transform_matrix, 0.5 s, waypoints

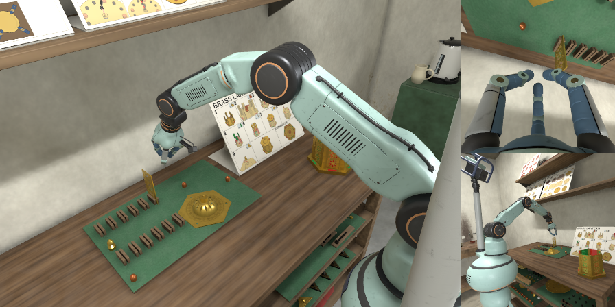R 726 116 992, 42 2 -91, 21 97 12, 18, tips 0 -17 147, 15 9 147, -15 9 147. Base. Camera -62 533 1587, 61 -55 -57, -69 -72 -5
matrix: -0.882 0.212 0.420 0.726 0.242 0.970 0.019 0.116 -0.404 0.119 -0.907 0.992; gripper: 0.018; thumb: 0.000 -0.017 0.147; index: 0.015 0.009 0.147; middle: -0.015 0.009 0.147
base: 0.000 0.000 0.000

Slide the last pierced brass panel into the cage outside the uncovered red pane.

matrix: -0.903 -0.001 0.429 0.754 -0.003 1.000 -0.004 0.183 -0.429 -0.005 -0.903 0.967; gripper: 0.019
